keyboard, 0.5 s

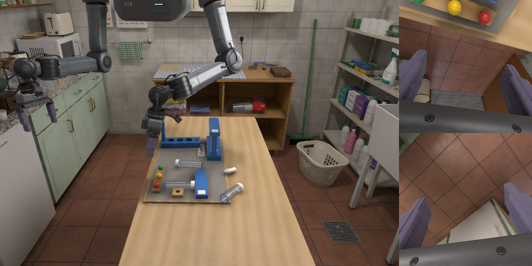R -599 443 955, 10 99 -11, -52 -4 -85, 94. L -187 530 914, -20 95 -25, 18 -22 -96, 94. Base. Camera 687, 0 45 89, 100 0 0

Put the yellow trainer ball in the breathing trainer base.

L> d10 f26 w4 k16 e44 l13
